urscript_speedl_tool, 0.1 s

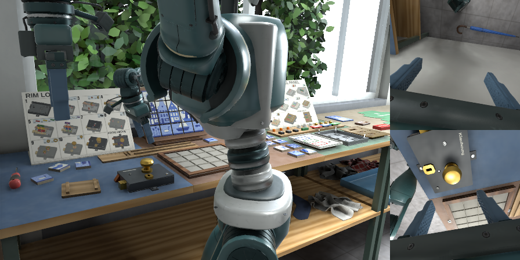R -163 293 1046, 25 95 17, -52 -1 85, 75. L -217 93 507, 1 100 0, 43 0 -90, 110. Base. Camera 452, 0 25 97, 100 -2 0

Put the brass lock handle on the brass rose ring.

halt
